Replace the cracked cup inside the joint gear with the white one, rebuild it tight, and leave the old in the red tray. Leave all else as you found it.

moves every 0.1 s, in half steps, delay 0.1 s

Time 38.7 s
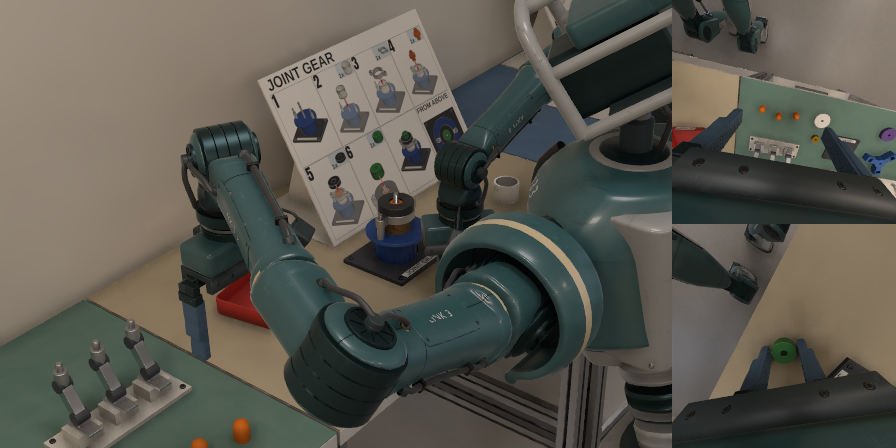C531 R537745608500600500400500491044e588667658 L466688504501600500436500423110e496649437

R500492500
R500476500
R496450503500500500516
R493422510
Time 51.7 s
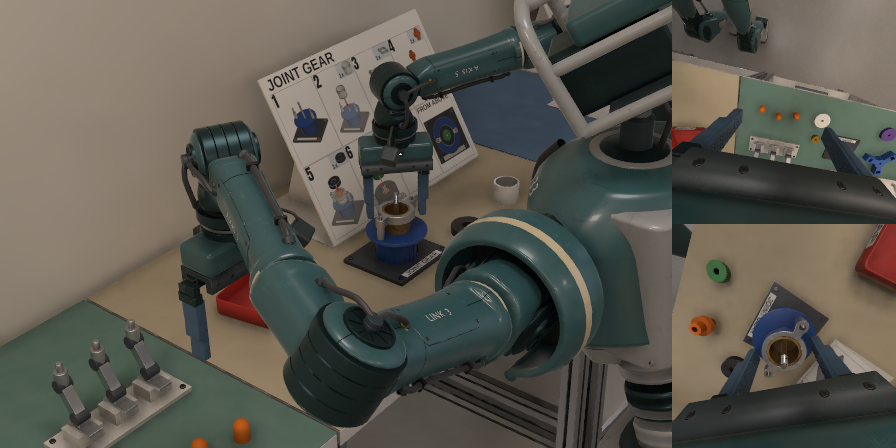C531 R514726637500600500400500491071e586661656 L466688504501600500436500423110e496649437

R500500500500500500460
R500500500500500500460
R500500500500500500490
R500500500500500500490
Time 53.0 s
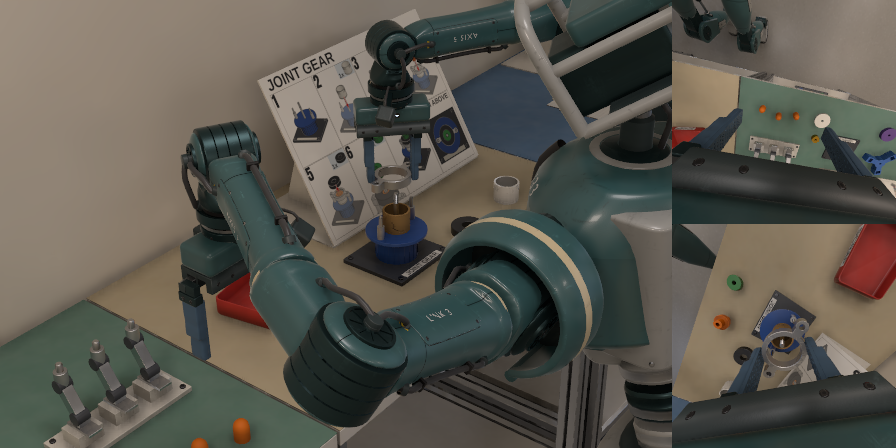C531 R512708631500600500400500491057e582653652 L466688504501600500436500423110e496649437

R468540415
R466552411e439512470
R467566417500500500500e438518467
R473580431
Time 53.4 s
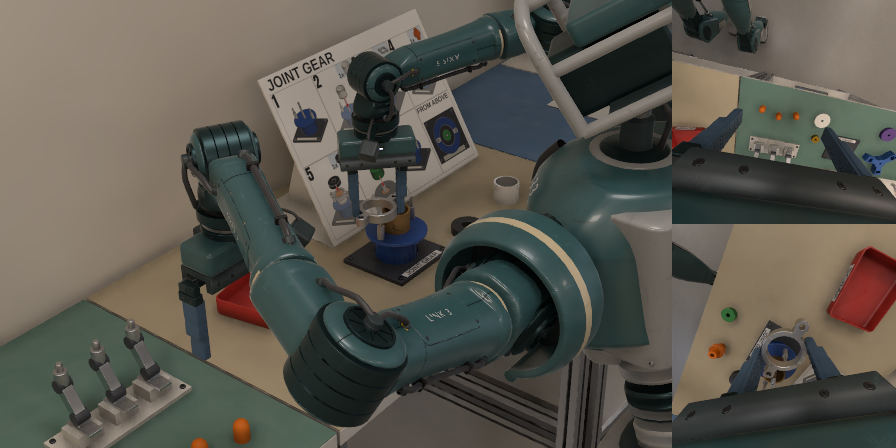C531 R505717613500600500400500490057e570655646 L466688504501600500436500423110e496649437

R482594449
R487596468
R495588484
R499568493
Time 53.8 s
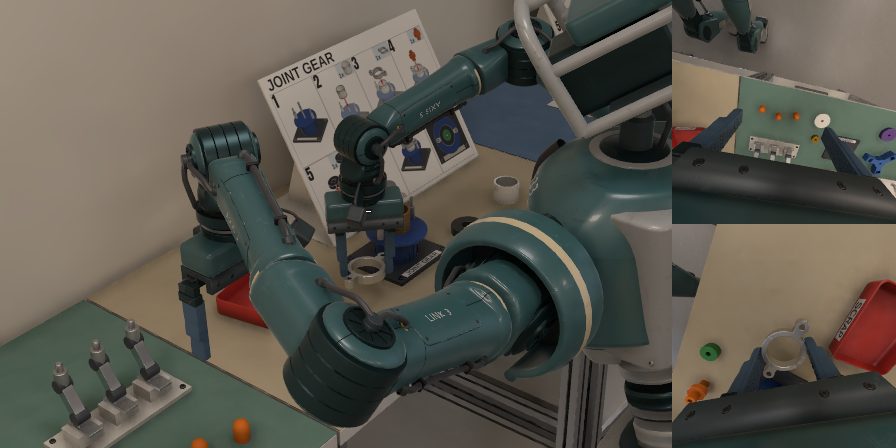C531 R501737603501600500400501491057e562665642 L466688504501600500436500423110e496649437

R501544498
R500522500
R499508502
hold
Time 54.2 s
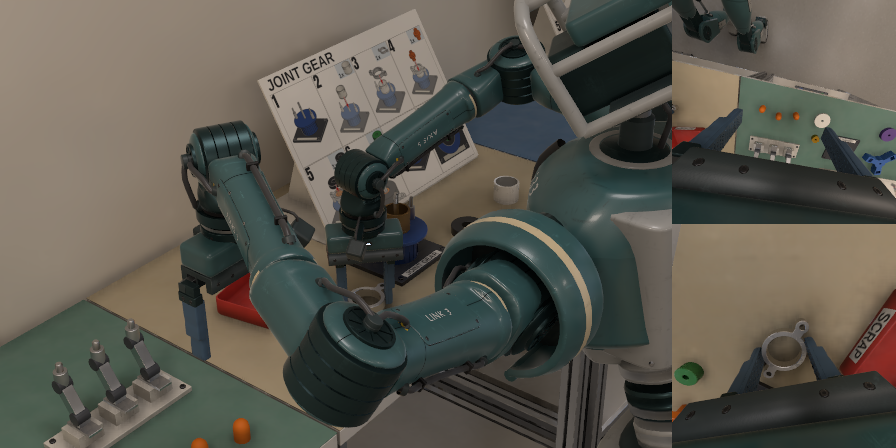C531 R501745603500600500400500491057e561669642 L466688504501600500436500423110e496649437

hold
R500502500500500500514
hold
hold
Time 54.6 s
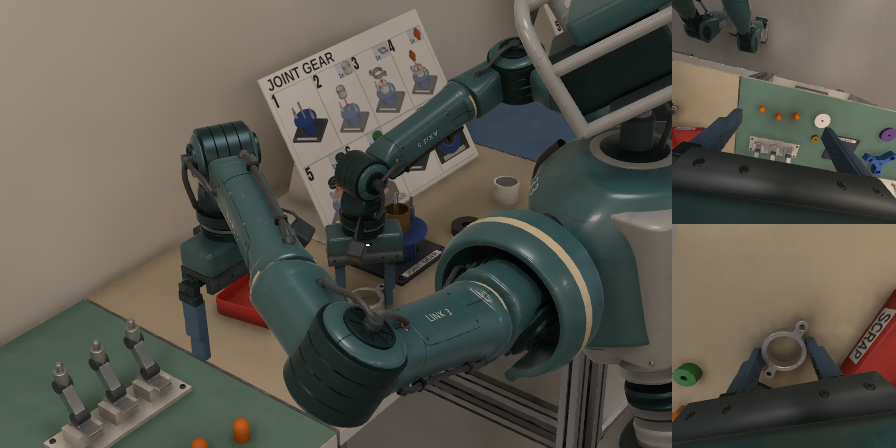C531 R501745603500600500400500491068e561669642 L466688504501600500436500423110e496649437

hold
R500492500
R500478500
R501456503500500500493
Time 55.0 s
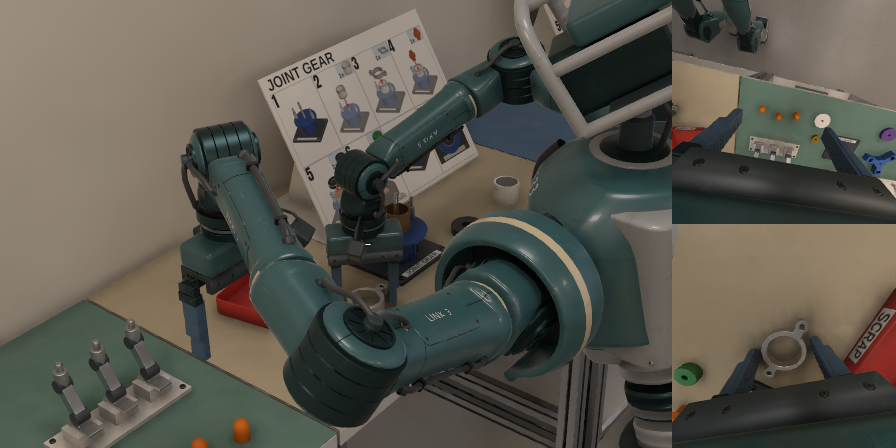C531 R501742603500600500400500491071e561668642 L466688504501600500436500423110e496649437

R504430509503500499500
R508414523504500500493
R515410540509500500500e529440509
R521418559513500500500
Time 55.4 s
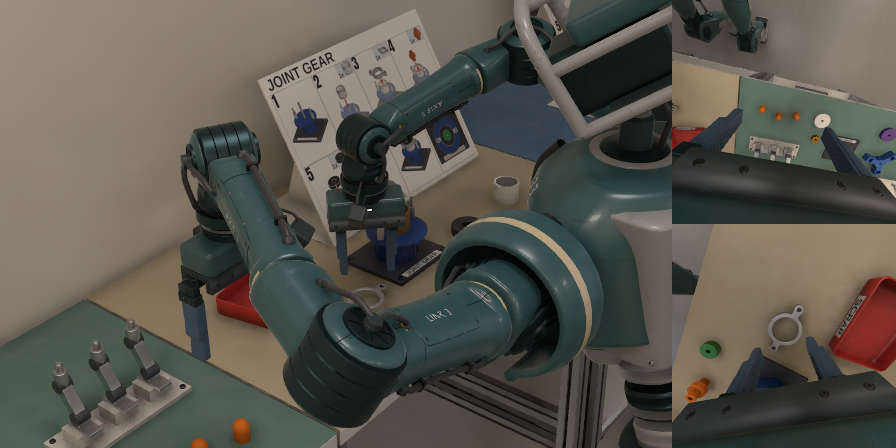C531 R503727608500600503400500491060e566658644 L466688504501600500436500423110e496649437

R528432574515500501500
R533446586518500500500
R535454591520500501500
R531464582520500501500
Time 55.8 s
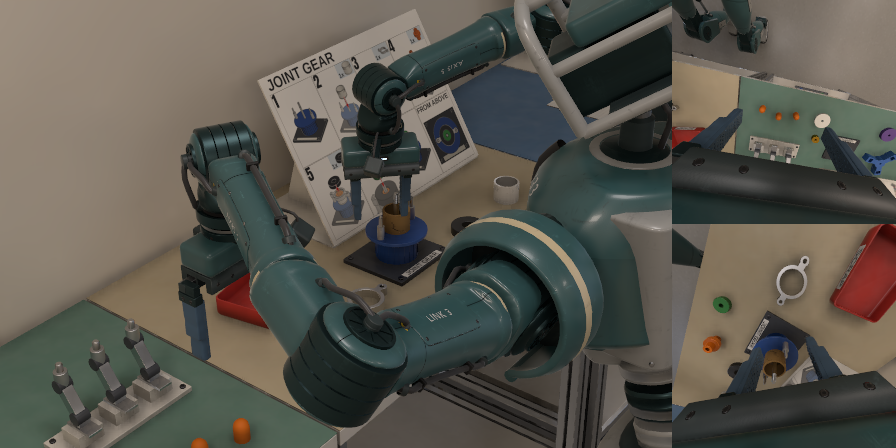C531 R510714625498599516400500491060e577650649 L466688504501600500436500423110e496649437

R526474570515500501500
R520500552512500499500
R513532532507500499500
R504556514504500500500
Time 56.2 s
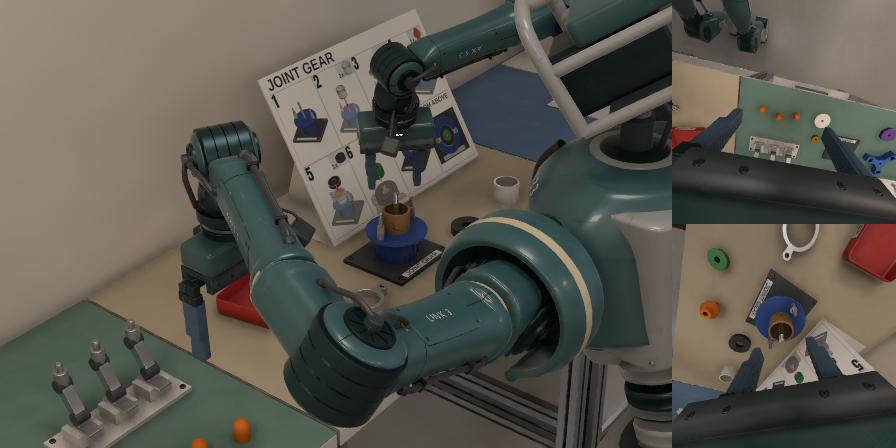C531 R514714637498597525400500490060e584650652 L466688504501600500436500423110e496649437

R500566504
R500562500e489524503
R501544498e493514501
R501524498e496506500
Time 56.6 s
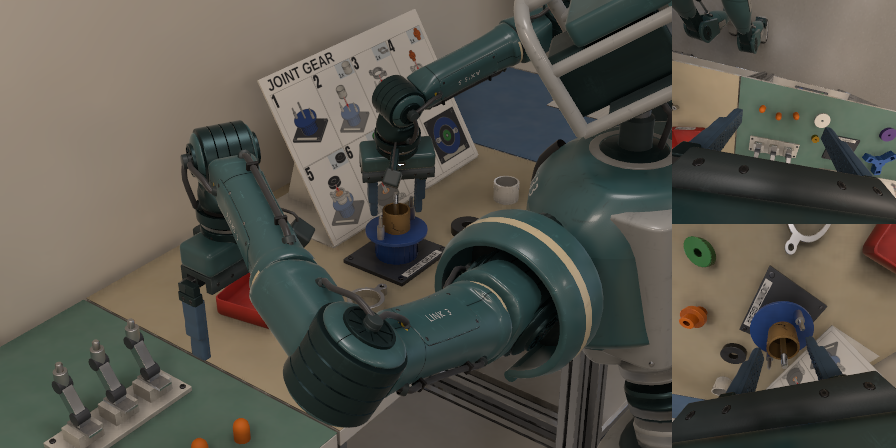C531 R514726637498597526400500491060e582655653 L466688504501600500436500423110e496649437

R501510498
hold
hold
hold
R500500500500500500460
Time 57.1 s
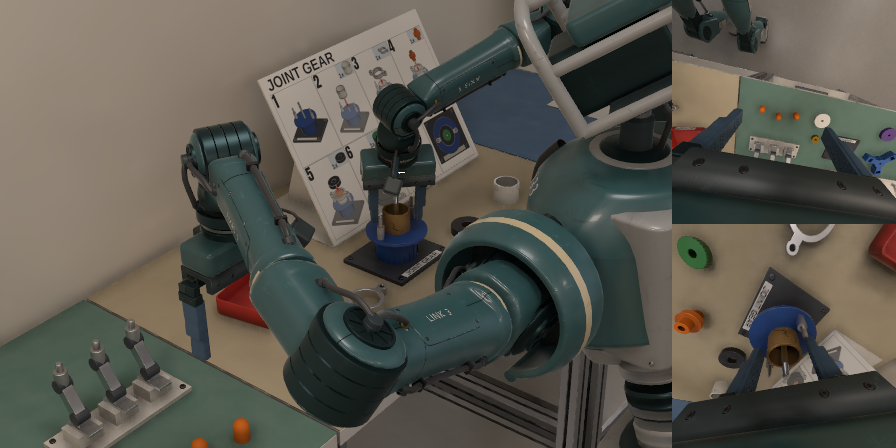C531 R514727637498597526400500491059e582655653 L466688504501600500436500423110e496649437

R500500500500500500460
R500500500500500500460
R500500500500500500460
R500500500500500500490
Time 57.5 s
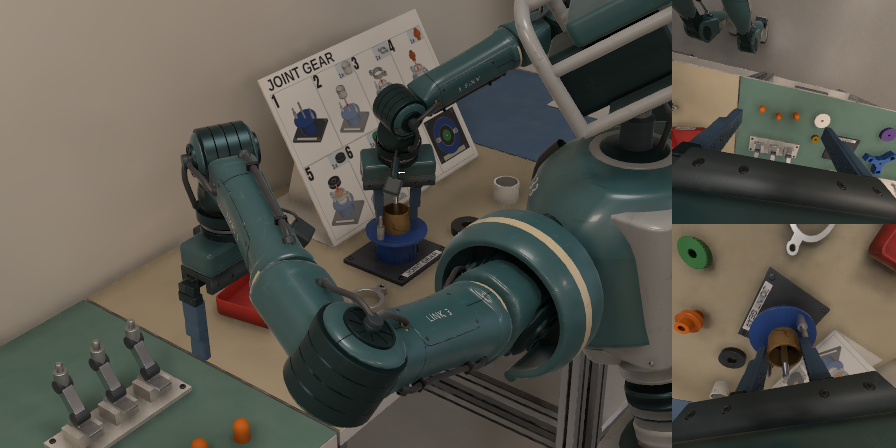C531 R514727637498597526400500491043e582655653 L466688504501600500436500423110e496649437

R500500500500500500490
R499494502500500500490
R499482502
R500464500
R500444500
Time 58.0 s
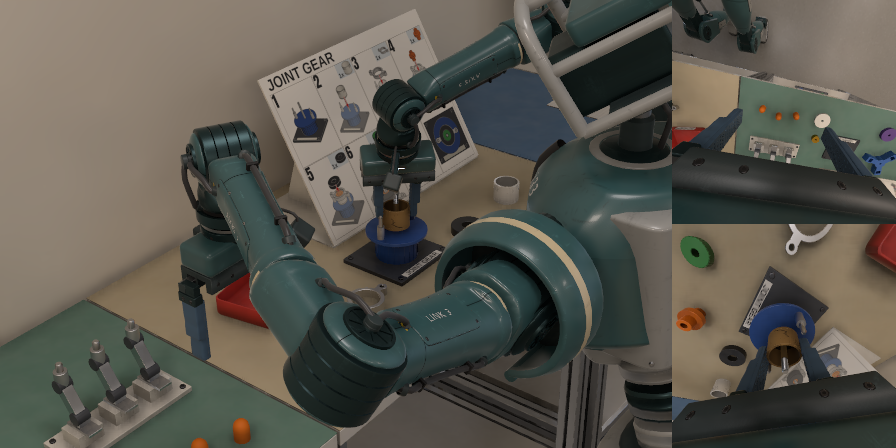C531 R514722637498597526400500491043e582653653 L466688504501600500436500423110e496649437

R500430500
R500424500
R491430495500494500500
R479442489500486500500
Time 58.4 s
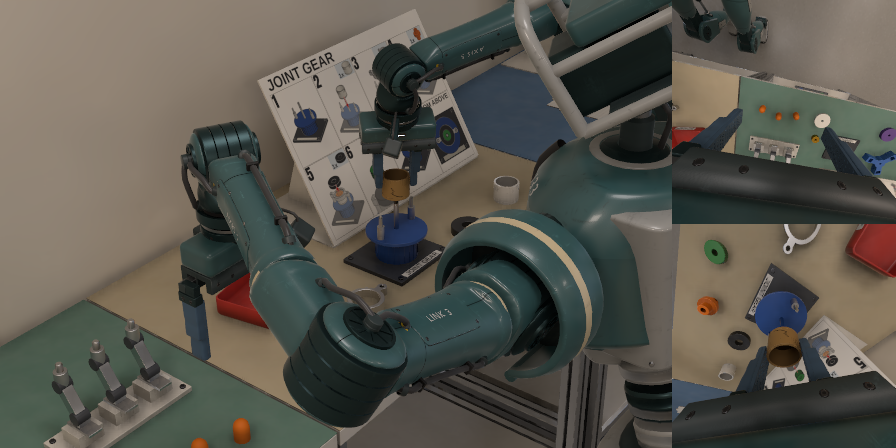C531 R514708637497597526401500489043e584647651 L466688504501600500436500423110e496649437

R461468479500472500500
R444502470500460500500
R427532459500446500500e444516477
R414544449500436500500
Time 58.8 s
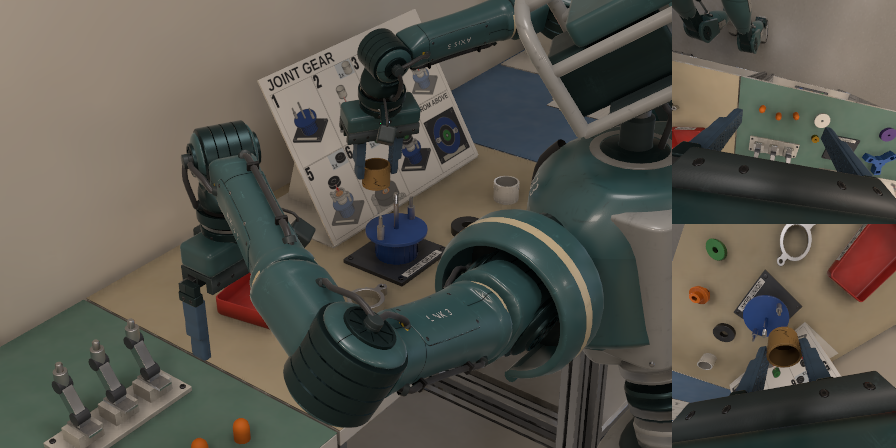C531 R500708629489597523410500456043e576648647 L466688504501600500436500423110e496649437

R407548446500432500500
R405550445499430502500
R405550445501430503500
R406550443501430503500
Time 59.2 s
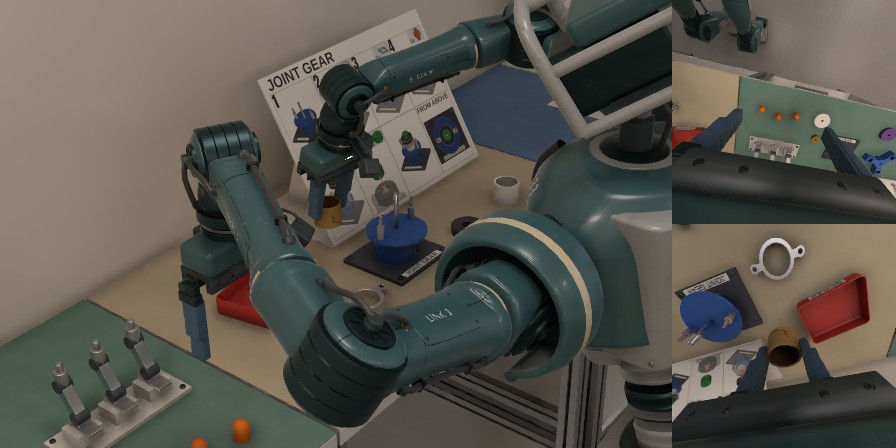C531 R480719617480597515444501417043e561656640 L466688504501600500436500423110e496649437

R409548445499432502500
R416544449499436502500
R435538461501450503500
R462534477501470503500
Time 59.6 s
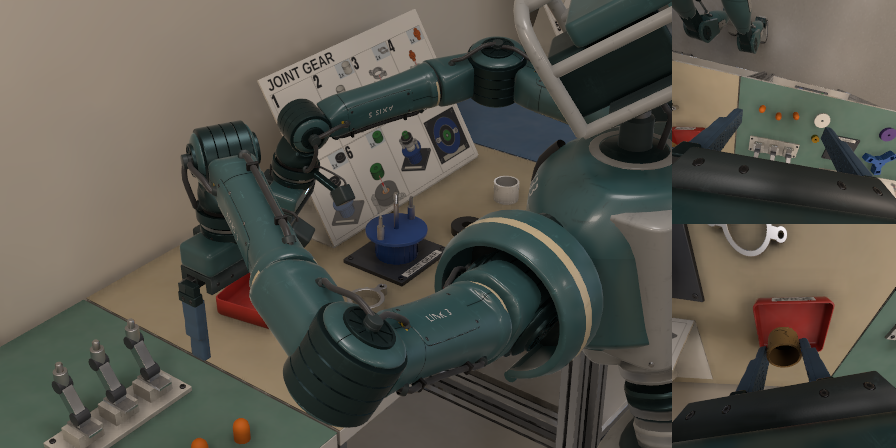C531 R465727608475597506479500402043e550667629 L466688504501600500436500423110e496649437

R482524491
R495512497500496500500
hold
R502500501500500500500
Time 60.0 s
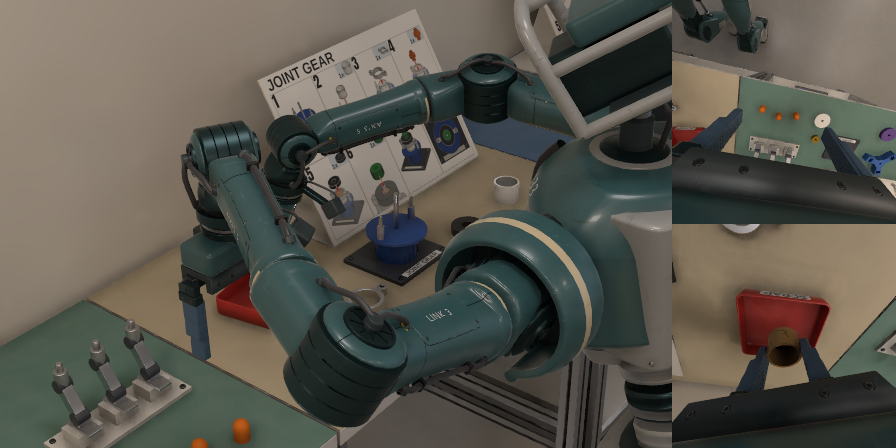C531 R463730607475597504485500401043e548669627 L466688504501600500436500423110e496649437

hold
hold
hold
R500510500
R500524500
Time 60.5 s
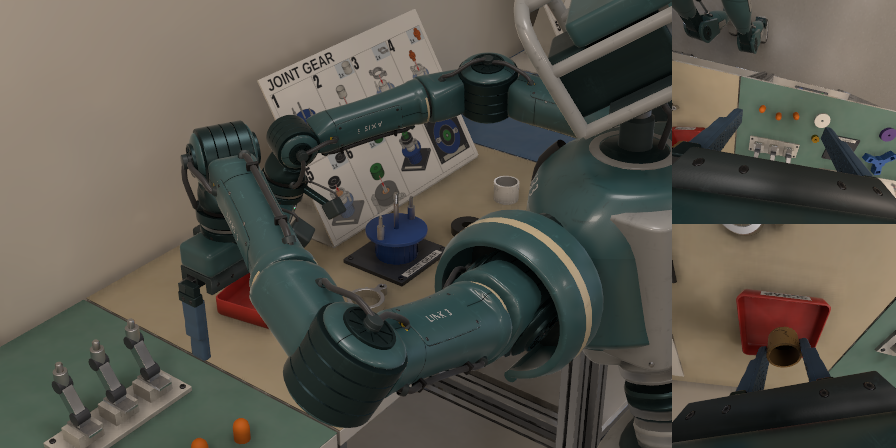C531 R463732607475597504485500401043e548669627 L466688504501600500436500423110e496649437

R500538500
R500544500
R500538500
R500524500
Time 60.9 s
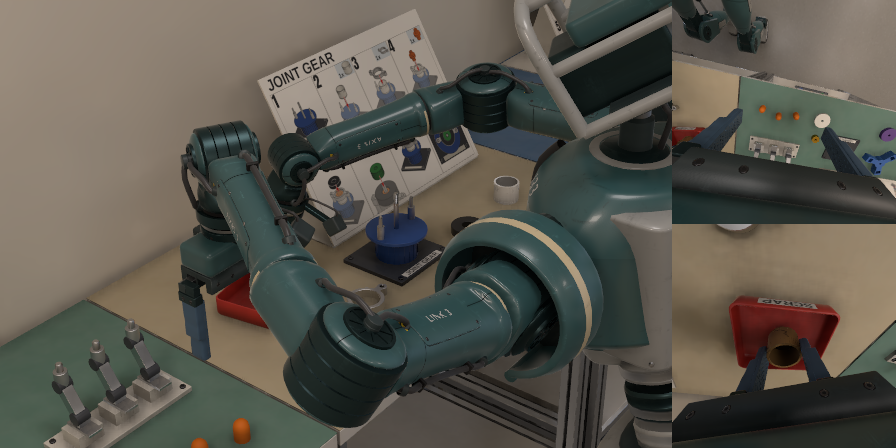C531 R463740607475597504485500401043e548674627 L466688504501600500436500423110e496649437

R500512500
hold
R500502500
hold
R500502500500500500514
hold
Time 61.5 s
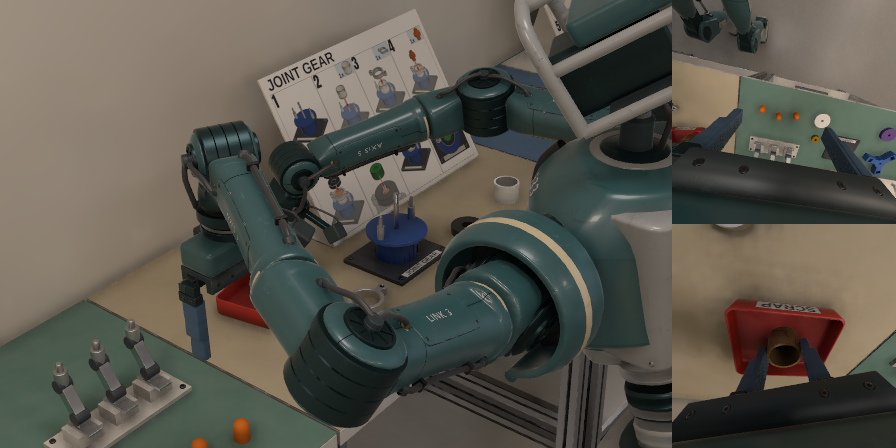C531 R463740607474597504485500401043e548675627 L466688504501600500436500423110e496649437

hold
hold
R500496500
R500478500
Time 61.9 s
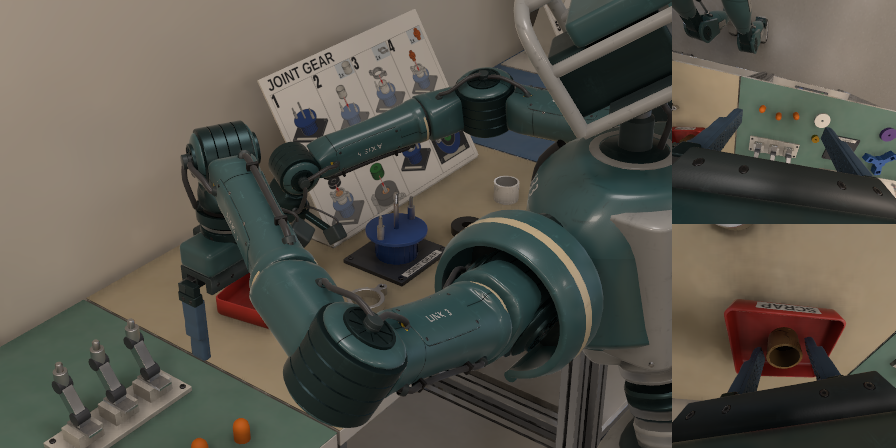C531 R463740607475597504485500401057e548675627 L466688504501600500436500423110e496649437

R500454500
R506426506500502500500
R516406513499506497500
R535408528499514497500
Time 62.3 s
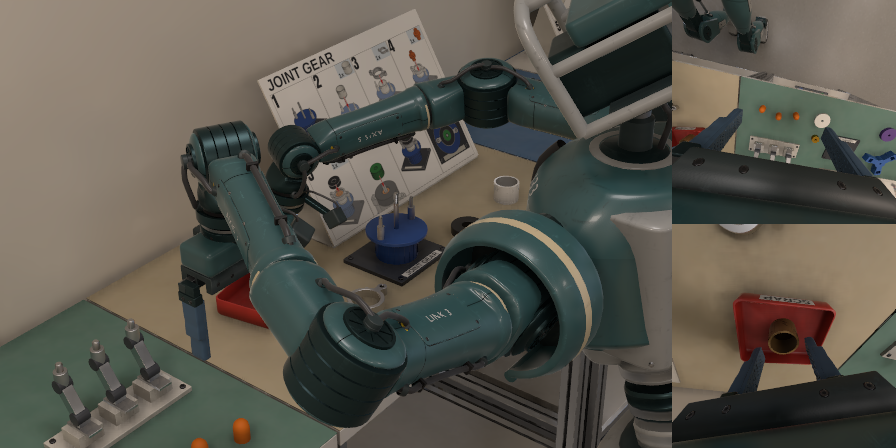C531 R464729608475597505484500401057e549667629 L466688504501600500436500423110e496649437

R557424542498522495500e545442542
R575452558498528495500
R586478569498532495500
R591498571498534492500
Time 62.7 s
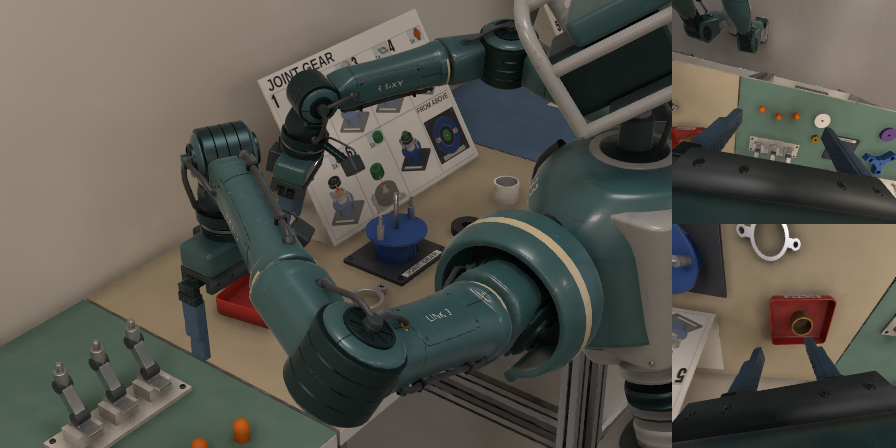C531 R477715618478597508467500405057e562657640 L466688504501600500436501423110e496649437

R591506571496534491500
R592512570495534493500
R592512570497534494500
R591510571497534494500
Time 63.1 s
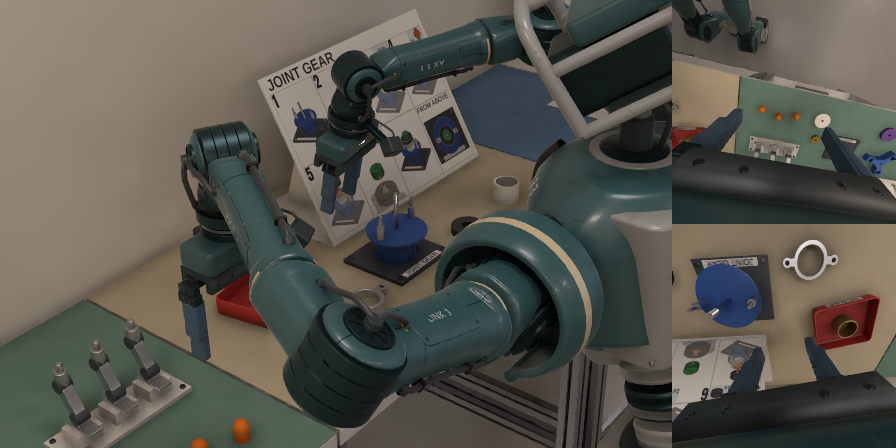C531 R499716635486598510442500418057e578657652 L466688504501600500436501423110e496649437

R592510570495534493500
R592510570495534493500e582500528
R590510569495534493500
R589508568496534495500
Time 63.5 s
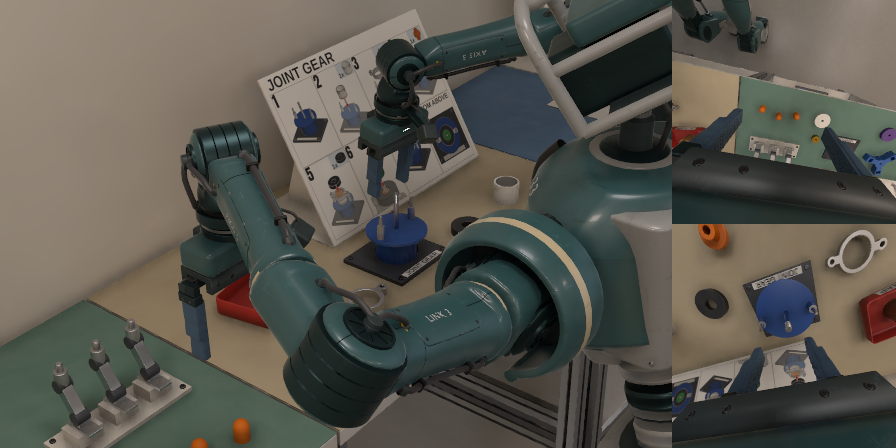C531 R516718648491599509426500433057e596657658 L466688504501600500436500423110e496649437

R589508568496534495500
R590510569494534494500
R590510569493534496500
R589508566493534496500e581514500
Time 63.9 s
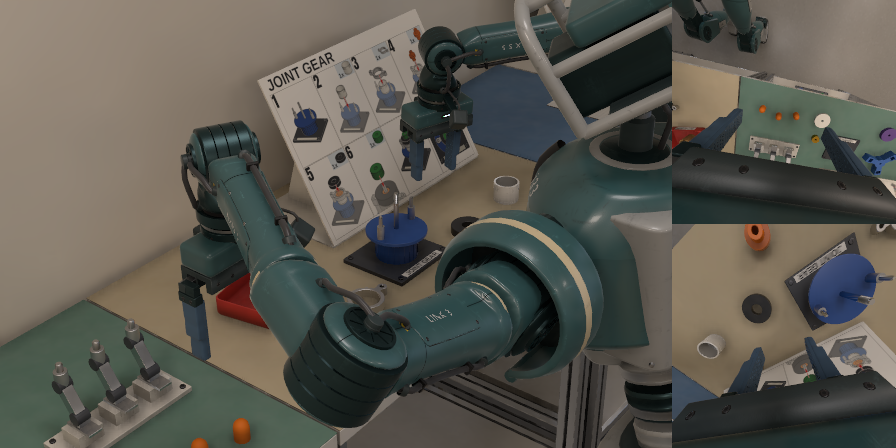C531 R535720663496600506411500454057e615661661 L466688504501600500436500423110e496649437

R589508566495534497500e573510496
R587510567495534497500
R581516564495532497500
R569538553495526497500
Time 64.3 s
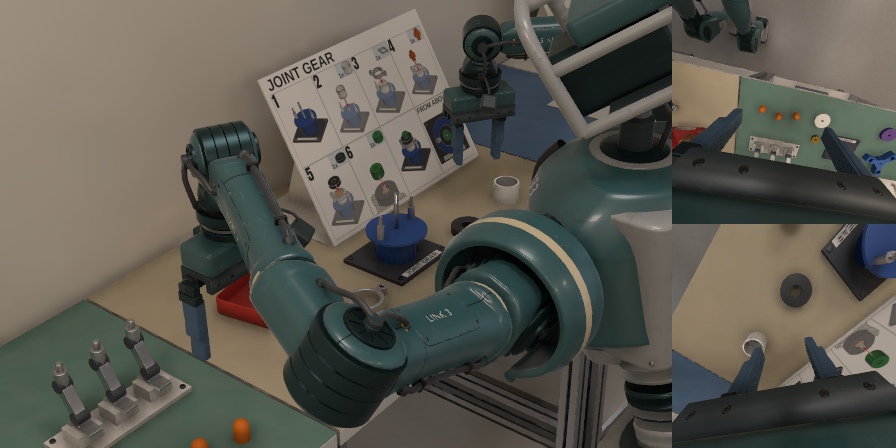C531 R555722677499600502402500478057e630664659 L466688504501600500436500423110e496649437

R552556539496520498500
R529554522498512499500
R511540508
R502520501
